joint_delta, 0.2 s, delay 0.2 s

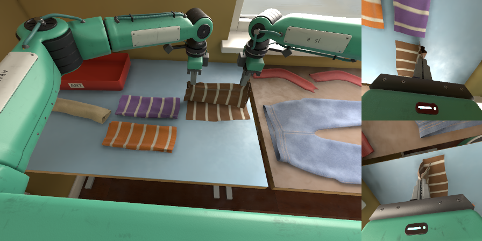R joints 98 36 -105 88 -83 79 -39, 655 -198 117, 0 0 -100, -100 1 0, 2. L joints 91 12 -95 76 92 -85 -27, 652 -7 113, 0 0 -100, 100 0 0, 2. Torso joints 551. Base. Head 4 54. Camera 129 4 572, 58 4 -81, 7 -100 0

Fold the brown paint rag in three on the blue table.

R497483505459504507477501 L495488501465497500477501 B500500500
